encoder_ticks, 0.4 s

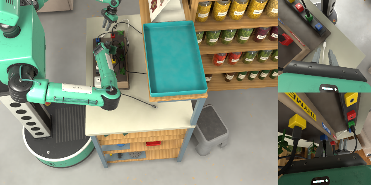R joints 74 10 -105 102 -144 42 -129, 502 191 124, 32 63 -71, -89 45 0, 11. L joints 42 60 -57 90 93 -96 56, 472 401 69, -42 -27 -86, -53 85 -1, 28. Torso joints 717. Base. Camera 512 -987 1649, 6 47 -88, 99 -15 -1
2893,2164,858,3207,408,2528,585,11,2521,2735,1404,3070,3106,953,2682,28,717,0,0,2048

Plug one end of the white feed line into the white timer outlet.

2896,2161,858,3207,414,2529,585,0,2520,2737,1404,3073,3106,954,2683,28,718,0,0,2048
